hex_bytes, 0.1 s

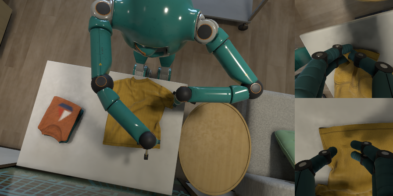R -2 1101 7, 1 100 -1, -100 2 7, 25, tips 0 -21 146, 12 20 147, -12 21 147. L 163 1152 246, 3 99 14, -46 14 -87, 0, tips 0 15 143, 12 8 143, -12 2 144. Base. Camera 1179, -1 98 21, 100 1 0

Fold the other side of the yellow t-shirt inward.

800800800800800800CD58008008008008008008008008007AE80C804800800800FFF80080080080080080080080080081A8567FF
